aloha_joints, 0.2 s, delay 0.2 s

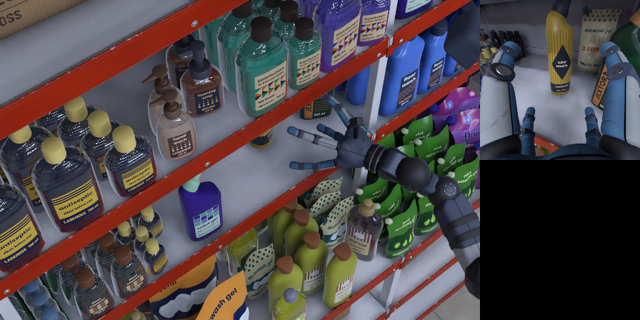R joints 16 9 105 -39 -23 150, 566 41 1254, 94 34 -7, 20 -68 -71, 150, tips 0 -86 147, 86 0 147, 0 86 147, -86 0 147. Torso joints 601. Base. Camera -199 760 2628, 47 -33 -82, -61 -79 -4
[0.272, 0.158, 1.835, -0.680, -0.403, 2.617, 1.00, 0.000, -0.086, 0.147, 0.086, 0.000, 0.147, 0.000, 0.086, 0.147, -0.086, 0.000, 0.147, 0.601, 0.000, 0.000, 0.000]

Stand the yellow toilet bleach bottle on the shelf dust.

[0.234, 0.286, 1.603, -0.660, -0.283, 2.548, 0.97, 0.000, -0.080, 0.146, 0.079, 0.000, 0.146, 0.000, 0.080, 0.147, -0.081, 0.000, 0.147, 0.601, 0.000, 0.000, 0.000]
